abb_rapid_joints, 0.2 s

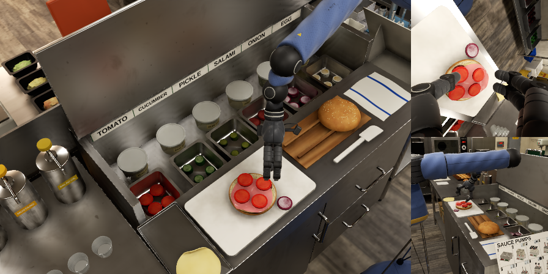R joints 95 21 -104 105 -49 18 61, 647 167 236, -23 47 -85, -38 76 53, 70, tips 0 -53 177, 15 40 169, -15 40 170. Torso joints 784. Base. Camera 338 897 1369, 39 -51 -77, -84 -53 -7
MoveAbsJ [94.6,21.3,-104.1,104.6,-49.3,17.5,60.8], vmax, fine, tool0;
g_MoveTo 69.9;
Set_thumb [0.0,-52.6,176.7];
Set_index [15.2,39.9,168.9];
Set_middle [-15.2,39.9,169.6];
Set_torso [784.3];
Set_base [0.0,0.0,0.0];

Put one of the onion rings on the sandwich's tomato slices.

MoveAbsJ [97.3,17.4,-106.1,102.2,-53.0,21.0,54.8], vmax, fine, tool0;
g_MoveTo 56.4;
Set_thumb [0.0,-41.1,166.2];
Set_index [15.2,37.4,163.6];
Set_middle [-15.2,36.1,163.0];
